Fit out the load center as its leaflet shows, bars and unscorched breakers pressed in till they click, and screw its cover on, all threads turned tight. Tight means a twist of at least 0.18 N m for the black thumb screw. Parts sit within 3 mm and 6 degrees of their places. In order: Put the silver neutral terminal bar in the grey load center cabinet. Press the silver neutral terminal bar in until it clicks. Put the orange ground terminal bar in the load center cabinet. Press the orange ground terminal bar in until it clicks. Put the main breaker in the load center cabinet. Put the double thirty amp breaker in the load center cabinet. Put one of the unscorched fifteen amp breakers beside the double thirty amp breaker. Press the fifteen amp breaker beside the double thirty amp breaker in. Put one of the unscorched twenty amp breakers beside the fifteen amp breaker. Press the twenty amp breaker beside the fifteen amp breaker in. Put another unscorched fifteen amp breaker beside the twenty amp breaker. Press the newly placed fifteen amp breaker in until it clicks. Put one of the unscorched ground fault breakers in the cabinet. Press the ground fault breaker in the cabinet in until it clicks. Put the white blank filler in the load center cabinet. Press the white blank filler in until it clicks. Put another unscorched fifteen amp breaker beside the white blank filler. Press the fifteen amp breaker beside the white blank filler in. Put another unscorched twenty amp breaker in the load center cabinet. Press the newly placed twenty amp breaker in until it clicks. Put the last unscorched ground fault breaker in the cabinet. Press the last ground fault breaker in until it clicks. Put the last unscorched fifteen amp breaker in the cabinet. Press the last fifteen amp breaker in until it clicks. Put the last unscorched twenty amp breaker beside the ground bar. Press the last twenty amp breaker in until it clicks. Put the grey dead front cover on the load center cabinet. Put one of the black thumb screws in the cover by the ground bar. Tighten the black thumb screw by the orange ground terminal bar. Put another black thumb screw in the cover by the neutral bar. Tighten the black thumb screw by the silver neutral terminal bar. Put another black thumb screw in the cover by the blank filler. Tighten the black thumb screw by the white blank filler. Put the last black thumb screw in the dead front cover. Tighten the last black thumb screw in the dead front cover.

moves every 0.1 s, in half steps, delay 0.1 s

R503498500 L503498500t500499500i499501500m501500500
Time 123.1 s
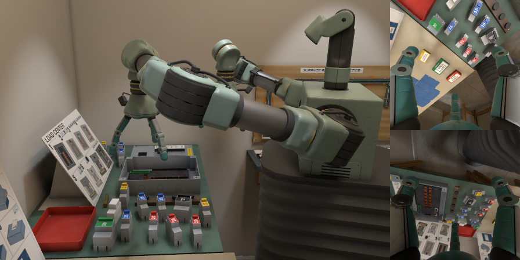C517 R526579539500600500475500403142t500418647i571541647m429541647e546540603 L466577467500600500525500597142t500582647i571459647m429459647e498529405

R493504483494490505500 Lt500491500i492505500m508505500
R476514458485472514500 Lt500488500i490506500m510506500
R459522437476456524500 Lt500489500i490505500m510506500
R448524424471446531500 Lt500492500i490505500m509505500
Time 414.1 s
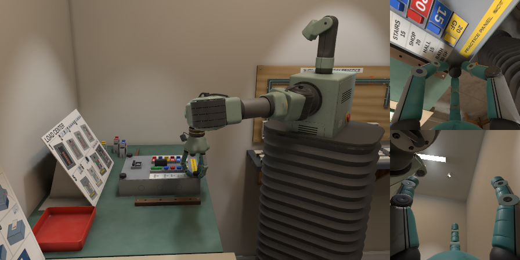C517 R614566640492401487452493588142t500418647i571541647m429541647e684643632 L502631548500600500519500598032t500524647i521487646m479488646e511556480

L503496500500346500500e501508498
L503496500500348500500
L503498500500348500500
L503498500500346500500
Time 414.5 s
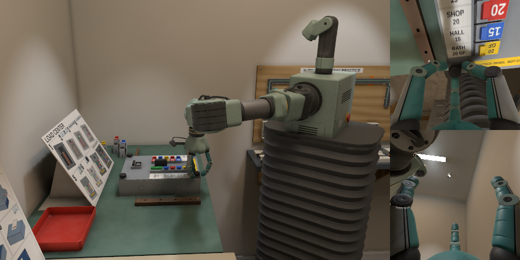C517 R614566640492401487452493588142t500418647i571541647m429541647e684643632 L502630548500600500444500583032t500524647i521487646m479488646e511557479

L503498500500346500500
L503498500500346500500e498508499
L504496501500346500500
L503496502500346500500
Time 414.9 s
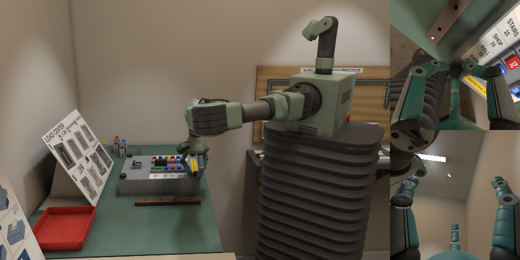C517 R614566640492401487452493588142t500418647i571541647m429541647e684643632 L502630548500600500400500497032t500524647i521487646m479488646e511560479

L502496501500346500500
L502498501500348500500e499508502
L503498500500348500500
L503498500500346500500
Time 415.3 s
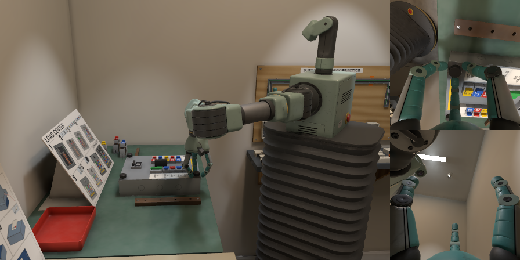C517 R614565640492401487452493588142t500418647i571541647m429541647e684643632 L502630548500600500440500420032t500524647i521487646m479488646e511561479

L503496500500362500500t500495500i496503500m504502500
L502496501500402500500
L502496501500464500500t500495500i496503500m504502500
L502498501500542500500t500495500i496502500m504502500e497494505
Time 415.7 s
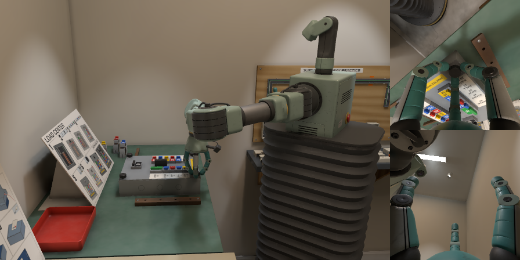C517 R614565640492401487452493588142t500418647i571541647m429541647e684643632 L502630548500600500497500400025t500520647i518490647m482489646e511563479

L503498502500604500500t500500499i496502500m504503500
L504498501500638500500t500495497i494504497m506504497
L504498501500650500500t500489494i487508492m513507492
L503496500499652502500t500483492i481512488m520510488e496488502
